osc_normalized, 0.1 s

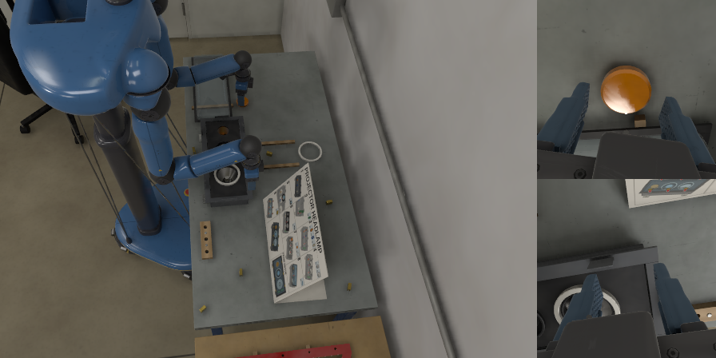R 370 -215 143, 2 0 -100, 0 -100 0, 54. L 391 282 46, 0 -1 -100, -27 -96 1, 72. Base. Camera 246 -1055 1587, 11 50 -86, 99 -13 6

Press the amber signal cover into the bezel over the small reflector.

[0.000, 0.000, 0.000, 0.000, 0.000, 0.000, -0.14, -0.004, 0.006, -0.008, 0.000, 0.000, 0.000, -0.54, 0.000, 0.000, 0.000]
